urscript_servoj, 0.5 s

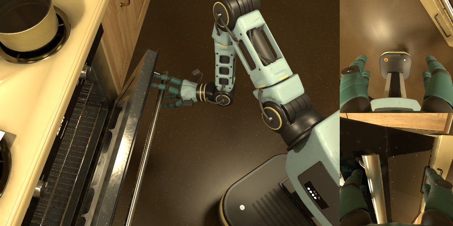R joints 9 119 -95 137 -43 -81 -16, 223 -574 604, 67 -67 -32, -22 23 -95, 112, tips 18 -73 128, 19 66 131, -19 66 131, -19 -73 128. L joints 120 13 -91 86 -61 98 -15, 411 -11 838, 0 0 -100, 0 -100 0, 112, tips 19 66 131, 19 -66 131, -19 -66 131, -19 66 131. Torso joints 377. Camera 491 -107 1549, -24 -36 -90, -84 55 0
servoj([0.1539, 2.0807, -1.6644, 2.3852, -0.7498, -1.4172, -0.2787]) # right
rq_move(0) # right
set_thumb([0.018, -0.073, 0.128]) # right
set_index([0.019, 0.066, 0.131]) # right
set_middle([-0.019, 0.066, 0.131]) # right
set_ring([-0.019, -0.073, 0.128]) # right
servoj([2.0948, 0.2323, -1.5805, 1.4989, -1.0664, 1.7139, -0.2698]) # left
rq_move(0) # left
set_thumb([0.019, 0.066, 0.131]) # left
set_index([0.019, -0.066, 0.131]) # left
set_middle([-0.019, -0.066, 0.131]) # left
set_ring([-0.019, 0.066, 0.131]) # left
set_torso([0.377])

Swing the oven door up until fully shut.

servoj([0.2274, 2.3104, -1.3660, 2.2271, -0.4840, -0.8138, -0.3051]) # right
rq_move(1) # right
set_thumb([0.019, -0.069, 0.130]) # right
set_ring([-0.019, -0.069, 0.130]) # right
servoj([2.0932, 0.2321, -1.5816, 1.5002, -1.0677, 1.7116, -0.2692]) # left
set_torso([0.378])
